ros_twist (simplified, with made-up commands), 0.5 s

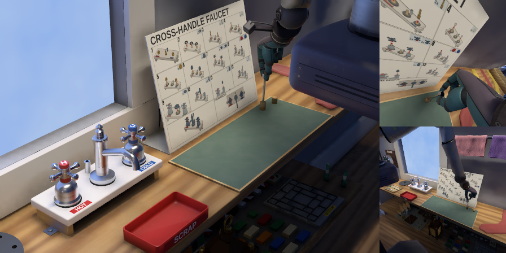R 562 -313 117, 0 0 -100, 86 -51 0, 2, tips 15 35 124, 16 60 125, 7 44 69, -10 40 61, -21 40 55. Base. Camera -370 872 734, 64 -61 -47, -69 -73 1

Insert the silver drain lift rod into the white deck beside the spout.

twist: {linear: {x: 0.000, y: 0.045, z: 0.095}, angular: {x: 0.00, y: 0.00, z: 0.00}}
gripper: {position: 0.000}
thumb: {thumb_x: 0.000, thumb_y: 0.000, thumb_z: 0.000}
index: {index_x: 0.000, index_y: 0.000, index_z: 0.000}
middle: {middle_x: 0.000, middle_y: 0.000, middle_z: -0.010}
ring: {ring_x: 0.000, ring_y: 0.002, ring_z: -0.005}
little: {little_x: -0.002, little_y: 0.002, little_z: -0.008}
cmd_vel: {linear: {x: 0.000, y: 0.000}, angular: {z: 0.000}}
